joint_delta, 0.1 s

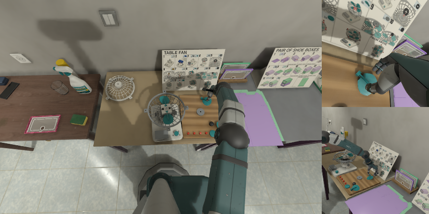R joints -71 82 42 31 6, 284 697 63, -13 -16 -98, 41 89 -19, 42, tips 15 18 124, 21 75 125, 4 75 125. Torso joints 715. Base. Head 90 65. Camera -60 234 884, 0 42 -91, 100 0 0

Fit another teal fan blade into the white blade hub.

R500523477500500501t500500500i500500500m500500500 B500500500
